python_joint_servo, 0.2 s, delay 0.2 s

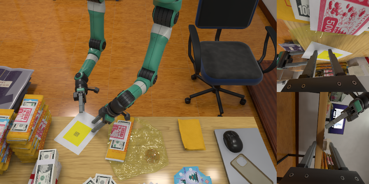R joints -10 2 76 -70 31 156, 451 0 -1, 78 63 0, 0 0 100, 44. L joints 4 28 88 -147 93 129, 485 103 16, 36 -51 -78, 82 57 1, 37. Torso joints 137. Base. Camera 928 571 998, -57 -31 -76, -50 87 2
right.servo_j([-0.176, 0.031, 1.331, -1.216, 0.542, 2.728])
right.gripper.move(0.044)
left.servo_j([0.070, 0.488, 1.540, -2.574, 1.624, 2.256])
left.gripper.move(0.037)
torso.move(0.137)
base.move(0.000, 0.000, 0.000)

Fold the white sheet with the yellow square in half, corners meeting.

right.servo_j([-0.175, 0.027, 1.334, -1.214, 0.544, 2.726])
left.servo_j([0.081, 0.619, 1.299, -2.478, 1.746, 1.911])
left.gripper.move(0.038)
